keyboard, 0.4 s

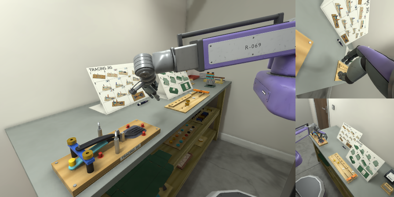R 33 214 651, 53 79 30, -43 -5 90, 32, tips 15 24 122, 23 71 123, 6 72 122, -8 31 79, -18 32 71. Base. Camera 358, 0 32 95, 100 1 0

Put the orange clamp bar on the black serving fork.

> d59 f1 w93 k3 e17 j9
